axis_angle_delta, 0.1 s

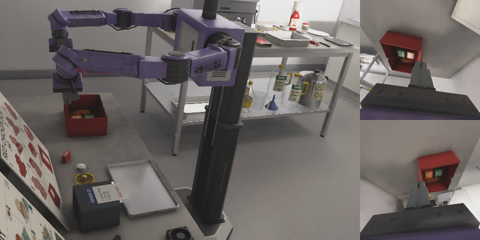R 628 -136 1022, -1 50 -87, -100 2 3, 2. L 637 181 1020, -4 -49 -87, 100 -2 -3, 2. Base. Camera 755 1462 1603, -36 -82 -44, -93 34 13

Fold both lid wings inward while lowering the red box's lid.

right position: -0.2 0.1 0.0; rotation: 0.01 -0.06 -1.00 3.8; gripper: 0.0
left position: -0.3 -0.1 0.0; rotation: 0.00 0.00 1.00 3.7; gripper: 0.0
base: 0.0 0.0 0.0
